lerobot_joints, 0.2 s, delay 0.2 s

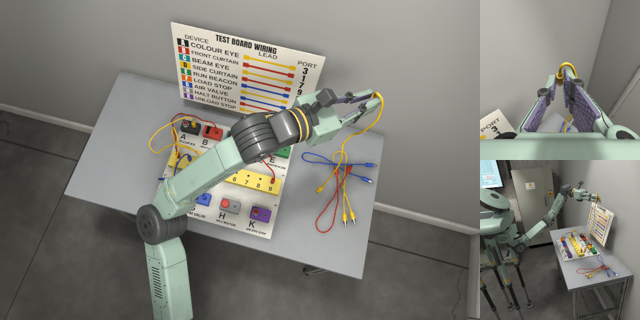R joints -36 110 43 73 89 60 -7, 859 -139 1402, 74 -65 -17, -66 -75 0, 13. Torso joints 602. Base. Camera 444 -62 2020, 31 15 -94, 42 -91 -1
{"j1.pos": -36.4, "j2.pos": 109.8, "j3.pos": 42.8, "j4.pos": 73.3, "j5.pos": 89.5, "j6.pos": 59.8, "j7.pos": -7.1, "grip.pos": 11, "t1.pos": 602.0, "forward.pos": 0.0, "left.pos": 0.0, "turn_left.pos": 0.0}

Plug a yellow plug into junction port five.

{"j1.pos": -36.4, "j2.pos": 109.8, "j3.pos": 42.8, "j4.pos": 73.3, "j5.pos": 89.5, "j6.pos": 59.8, "j7.pos": -7.1, "grip.pos": 6, "t1.pos": 602.0, "forward.pos": 0.0, "left.pos": 0.0, "turn_left.pos": 0.0}
